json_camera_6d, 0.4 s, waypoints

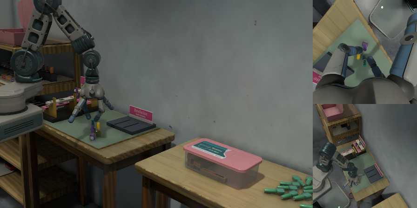R -285 58 1592, -5 96 28, -81 -20 55, 24, tips 0 -21 157, 124 0 138, 0 22 158, -124 0 138. Camera 635, 4 -96 -28
{"arm": {"position": [-0.285, 0.058, 1.592], "rotation": [-0.584, 0.205, -0.785, -0.810, -0.203, 0.550], "gripper": 0.024, "thumb": [0.000, -0.021, 0.157], "index": [0.124, 0.000, 0.138], "middle": [0.000, 0.022, 0.158], "ring": [-0.124, 0.000, 0.138]}}

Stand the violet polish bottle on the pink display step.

{"arm": {"position": [-0.286, 0.061, 1.594], "rotation": [-0.584, 0.203, -0.786, -0.810, -0.198, 0.551], "gripper": 0.024, "thumb": [0.000, -0.022, 0.158], "index": [0.124, 0.000, 0.137], "middle": [0.000, 0.022, 0.158], "ring": [-0.125, 0.000, 0.138]}}
